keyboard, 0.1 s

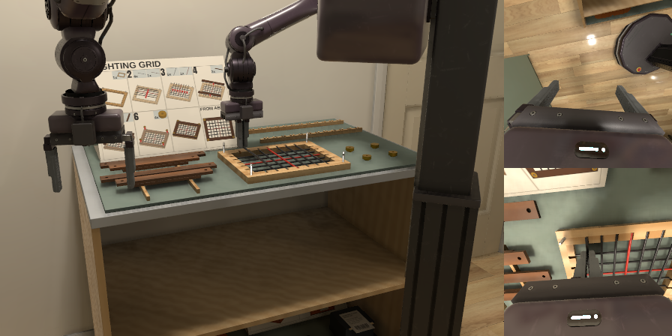R -29 404 1400, 0 100 -1, 93 0 38, 4. L -268 302 808, 0 100 0, 99 0 12, 110. Base. Camera 463, 0 32 95, 100 0 0

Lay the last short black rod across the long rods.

R> f5 s1 x4
